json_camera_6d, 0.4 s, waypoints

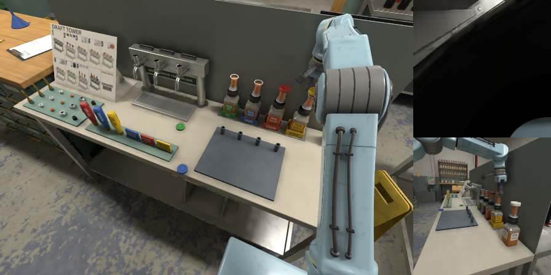R 374 -181 712, 6 58 81, 75 51 -42, 39. Base. Camera 1472, 0 -64 -77
{"arm": {"position": [0.374, -0.181, 0.712], "rotation": [0.657, -0.636, 0.404, 0.751, 0.507, -0.424], "gripper": 0.039}, "base": [0.000, 0.000, 0.000]}

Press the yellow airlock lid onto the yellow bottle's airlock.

{"arm": {"position": [0.374, -0.173, 0.720], "rotation": [0.659, -0.635, 0.403, 0.749, 0.510, -0.423], "gripper": 0.024}, "base": [0.000, -0.001, 0.000]}
